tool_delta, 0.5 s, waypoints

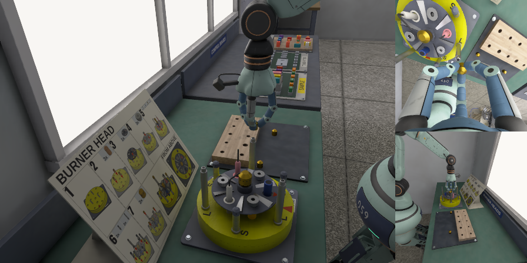R 124 377 664, 0 100 1, 38 -1 93, 11, tips 0 -12 145, 13 7 146, -12 8 146. Base. Camera 1448, -3 51 86, 100 5 0

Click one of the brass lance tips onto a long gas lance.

R558375489501500500515t500527482i465480468m534481470 B500500500
